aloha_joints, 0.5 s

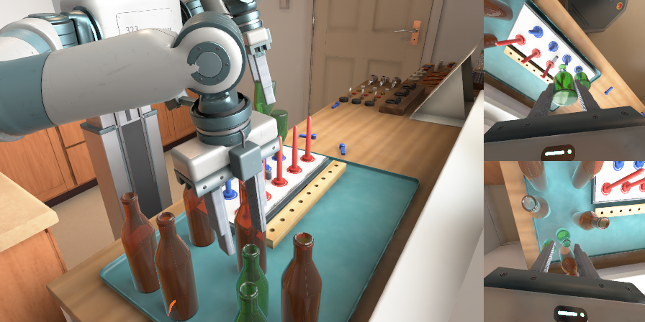R joints 85 47 -76 86 -89 95 -127, 672 -318 184, 1 12 -99, 24 96 12, 50. L joints 116 23 -102 131 -82 83 -24, 448 81 247, 20 12 -97, -77 63 -8, 53. Torso joints 715. Base. Camera 909 -606 498, -55 69 -47, 80 60 -5
[2.030, 0.401, -1.773, 2.293, -1.424, 1.453, -0.413, 0.42, 1.482, 0.819, -1.332, 1.508, -1.557, 1.653, -2.215, 0.39, 0.715, 0.000, 0.000, 0.000]

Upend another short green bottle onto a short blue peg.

[2.023, 0.296, -1.819, 2.265, -1.417, 1.513, -0.371, 0.34, 1.494, 0.759, -1.386, 1.518, -1.636, 1.694, -2.134, 0.39, 0.715, 0.000, 0.000, 0.000]
